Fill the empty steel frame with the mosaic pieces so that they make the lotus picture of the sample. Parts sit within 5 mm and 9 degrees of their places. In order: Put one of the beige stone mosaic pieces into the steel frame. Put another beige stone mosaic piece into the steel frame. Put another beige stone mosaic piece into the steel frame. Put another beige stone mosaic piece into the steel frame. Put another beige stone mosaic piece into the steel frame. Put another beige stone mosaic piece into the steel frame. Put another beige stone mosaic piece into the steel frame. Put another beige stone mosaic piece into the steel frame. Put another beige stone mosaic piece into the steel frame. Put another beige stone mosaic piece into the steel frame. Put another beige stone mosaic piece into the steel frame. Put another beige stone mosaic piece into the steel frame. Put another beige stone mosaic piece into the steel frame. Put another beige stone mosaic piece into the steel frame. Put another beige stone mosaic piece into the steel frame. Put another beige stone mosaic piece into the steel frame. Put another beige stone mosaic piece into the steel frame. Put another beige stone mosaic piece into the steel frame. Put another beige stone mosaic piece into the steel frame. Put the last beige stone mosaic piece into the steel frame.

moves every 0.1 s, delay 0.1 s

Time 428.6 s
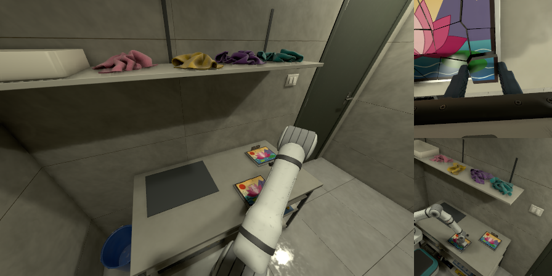C534 R610698386500600500593500538045e573567340

R499501500
R499502500
R500503500
R500505500
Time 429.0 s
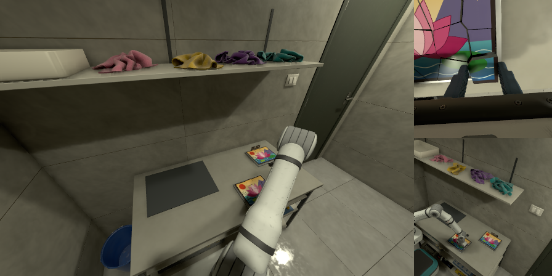C534 R609699386500600500593500538045e574567340

R500505500
R499505500
R499504500
hold
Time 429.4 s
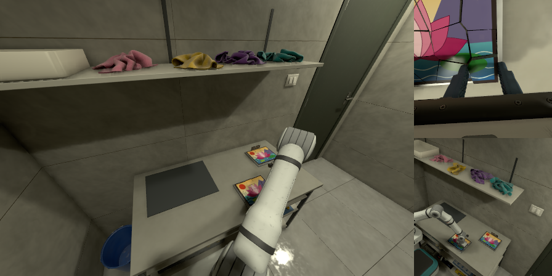C534 R609701386500600500593500538045e574568341

R500501500
R500501500
R500501500500500500510
R500500500500500500507
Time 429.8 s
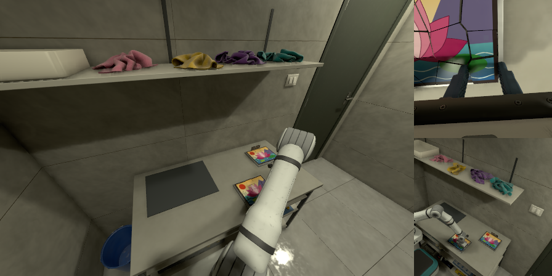C534 R609702386500600500593500538045e574569341

hold
hold
R500500500
hold
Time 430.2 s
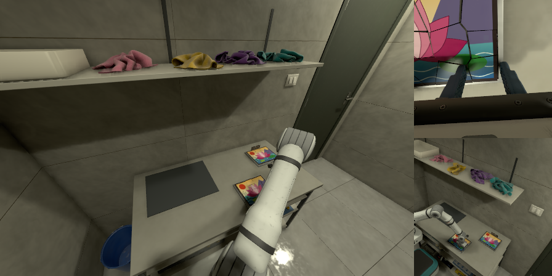C534 R609702386500600500593500538052e574569341

hold
hold
hold
R499493501
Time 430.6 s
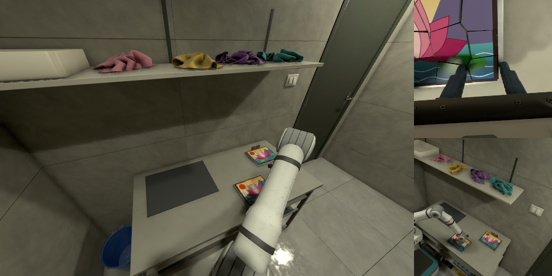C534 R609702386500600500593500538052e574569341

R496483504
R487465511
R477450518
R470442525
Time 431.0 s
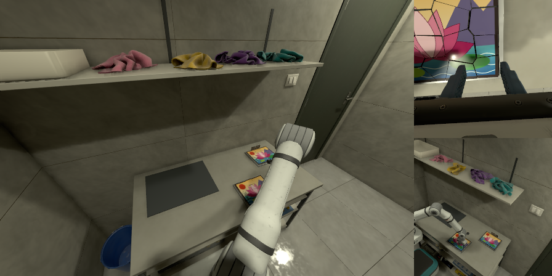C534 R605691390500600500593500538052e571564340

R466441529500500500540
R464440532500500500540
R464440531500500500540
R466443529500500501540
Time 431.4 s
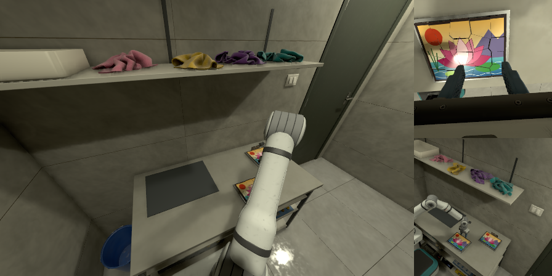C534 R591666403501600500593499538061e557552337

R471449525500500501540
R480466517500500500535
R489483509
R496494504
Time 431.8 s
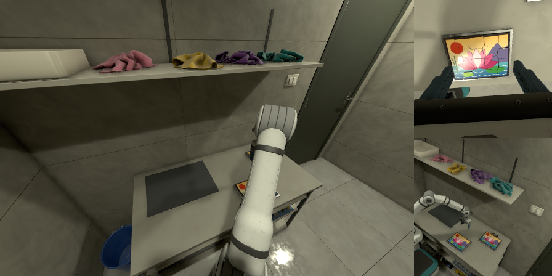C534 R581648412501600500593499538097e548546335

hold
hold
hold
hold
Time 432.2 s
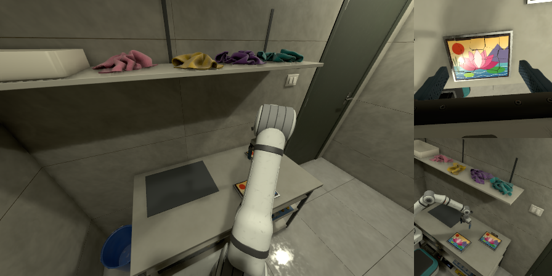C534 R580647412500600500593500538110e548546335

hold
hold
hold
hold
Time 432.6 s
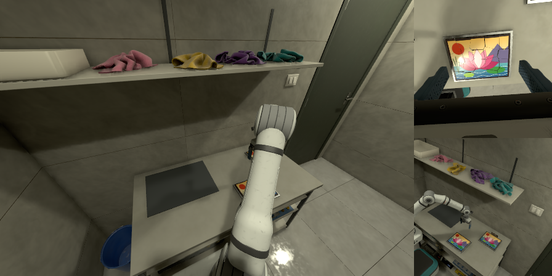C534 R580647412500600500593500538110e548546335

hold
hold
hold
hold
